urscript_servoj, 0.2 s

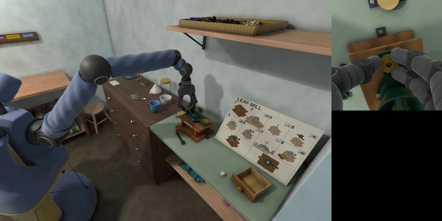R joints 6 139 -38 76 -69 50 128, 371 -1003 127, 4 -8 -100, 52 -85 9, 12, tips 0 -18 175, 15 15 177, -15 18 177. Torso joints 272. Base. Camera -510 -1015 699, 82 14 -56, 16 -99 -2
servoj([0.0988, 2.4186, -0.6700, 1.3308, -1.2004, 0.8695, 2.2294])
rq_move(235)
set_thumb([0.000, -0.018, 0.175])
set_index([0.015, 0.015, 0.177])
set_middle([-0.015, 0.018, 0.177])
set_torso([0.272])
set_base([0.000, 0.000, 0.0000])

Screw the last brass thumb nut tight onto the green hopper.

servoj([0.0981, 2.4164, -0.6682, 1.3248, -1.2092, 0.8690, 2.2504])
rq_move(255)
set_thumb([0.000, -0.010, 0.172])
set_index([0.015, 0.010, 0.175])
set_middle([-0.015, 0.011, 0.175])
set_base([0.000, 0.000, 0.0002])
